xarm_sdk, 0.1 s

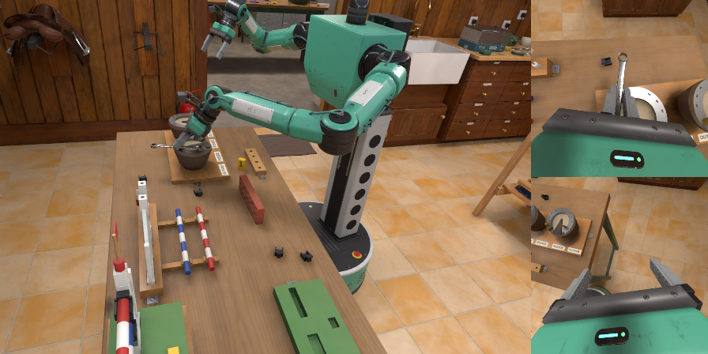R 455 -414 267, 56 12 -82, 20 -98 0, 110. L 750 76 121, 56 -27 -79, -44 -90 0, 13. Base. Camera 1030 1106 698, -43 -72 -55, -88 46 9
right.set_servo_cartesian([455.2, -413.5, 266.7, -179.9, -35.1, 11.7])
right.set_gripper_position(850)
left.set_servo_cartesian([749.9, 75.5, 120.7, -179.7, -38.3, -26.5])
left.set_gripper_position(99)
base.move(0.0, 0.0, 0.0)

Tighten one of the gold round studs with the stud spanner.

right.set_servo_cartesian([456.2, -413.4, 266.3, -180.0, -35.0, 11.8])
left.set_servo_cartesian([766.0, 71.2, 122.0, -179.8, -38.3, -25.7])
left.set_gripper_position(0)
base.move(0.2, 0.1, 0.0)
